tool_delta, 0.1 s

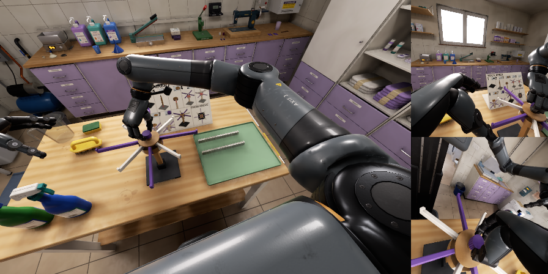R -233 432 362, 0 100 1, -47 1 -88, 23, tips 16 25 123, 25 67 125, 6 63 124, -13 41 66. L -480 339 269, 63 72 30, 27 15 -95, 96, tips 17 13 122, 29 -106 123, 6 -107 125, -18 -107 121. Base. Head -20 52. Camera 717, 0 78 62, 100 0 0

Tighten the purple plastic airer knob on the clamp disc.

R501500499500500550484t504530490i499483495m500489495r500500497 L501500501500500500500 B500500500
